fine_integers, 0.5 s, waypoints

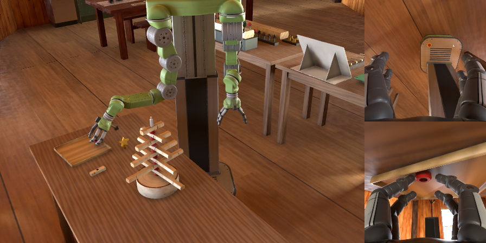R 245 -617 31, 17 -62 -77, 96 27 0, 36, tips 18 -26 146, 18 26 146, -18 26 147, -18 -26 147. L 251 172 90, 0 0 -100, 0 -100 0, 126, tips 18 74 147, 18 -74 147, -18 -74 147, -18 74 147. Base. Camera 2102 -140 1131, -88 2 -48, 5 100 -6
24493,-61748,3096,15325,20115,-5551,3612,1799,-2599,14601,1842,2613,14623,-1842,2612,14693,-1842,-2599,14661,25116,17214,9030,-31415,1,19,12610,1842,7401,14657,1842,-7408,14653,-1842,-7408,14654,-1842,7409,14653,0,0,0

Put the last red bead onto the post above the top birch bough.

24404,-61733,3127,15326,20122,-5552,1184,1796,-1695,14495,1842,1522,14411,-1842,1244,14394,-1842,-1412,14461,25197,17226,9012,-31422,5,37,12610,1842,7401,14657,1842,-7410,14652,-1842,-7410,14652,-1842,7409,14653,-21,-6,0
